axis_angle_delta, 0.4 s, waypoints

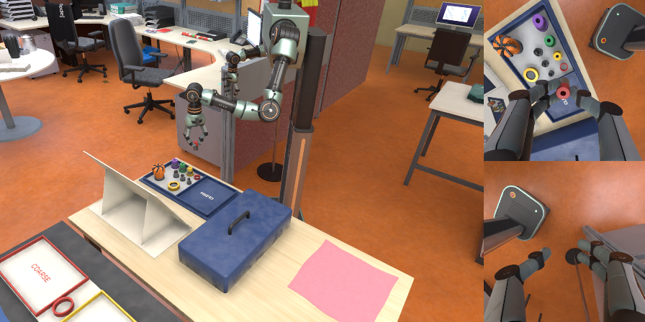R 274 -365 130, 0 0 -100, 62 -78 0, 40, tips 0 -29 146, 12 28 147, -12 28 147. L 457 390 203, 0 0 -100, -94 -34 0, 11, tips 0 15 145, 12 -14 147, -12 -12 147. Base. Camera 349 1699 966, -7 -83 -55, -100 5 4

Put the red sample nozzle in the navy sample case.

right position: 0.0 -0.1 0.0; gripper: 4.0; thumb: 0.0 0.0 0.0; index: 0.0 0.0 0.0; middle: 0.0 0.0 0.0
left position: -0.2 0.2 -10.7; rotation: -0.49 0.85 0.20 0.1; gripper: 0.0; thumb: 0.0 -1.3 -0.5; index: 0.0 1.1 -0.4; middle: 0.0 1.0 -0.4
base: 0.0 0.0 0.0
